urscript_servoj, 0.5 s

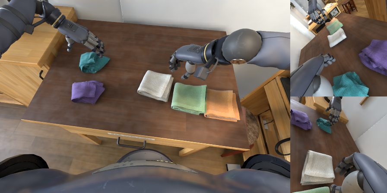R joints 93 60 -100 133 60 -50 42, 433 -123 936, 4 3 -100, 73 68 5, 30, tips 15 24 125, 21 69 125, 4 69 125, -12 70 122, -27 72 109. L joints 71 44 -68 65 112 -88 -85, 571 260 891, -1 -1 -100, 22 97 -1, 96, tips 15 28 114, 21 -121 114, 4 -121 116, -12 -122 112, -28 -117 92. Torso joints 658. Base. Head 0 62. Camera 115 0 1350, 47 0 -88, 0 -100 0
servoj([1.6194, 1.0453, -1.7532, 2.3276, 1.0431, -0.8787, 0.7249]) # right
rq_move(175) # right
set_thumb([0.015, 0.024, 0.125]) # right
set_index([0.021, 0.069, 0.125]) # right
set_middle([0.004, 0.069, 0.125]) # right
set_ring([-0.012, 0.070, 0.122]) # right
set_little([-0.027, 0.072, 0.109]) # right
servoj([1.2357, 0.7634, -1.1897, 1.1330, 1.9469, -1.5374, -1.4760]) # left
rq_move(0) # left
set_thumb([0.015, 0.028, 0.114]) # left
set_index([0.021, -0.121, 0.114]) # left
set_middle([0.004, -0.121, 0.116]) # left
set_ring([-0.012, -0.122, 0.112]) # left
set_little([-0.028, -0.117, 0.092]) # left
set_torso([0.658])
set_base([0.000, 0.000, 0.0000])
set_head([0.0004, 1.0821])

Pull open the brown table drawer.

servoj([1.5990, 1.0838, -1.7440, 2.3602, 0.9713, -0.8772, 0.7918]) # right
rq_move(176) # right
set_thumb([0.015, 0.025, 0.125]) # right
set_ring([-0.012, 0.070, 0.121]) # right
servoj([1.2307, 0.7407, -1.1942, 1.1049, 1.9335, -1.5429, -1.5170]) # left
set_thumb([0.016, 0.028, 0.114]) # left
set_middle([0.004, -0.122, 0.115]) # left
set_ring([-0.012, -0.123, 0.112]) # left
set_little([-0.029, -0.118, 0.091]) # left
set_base([0.000, 0.000, 0.0001])
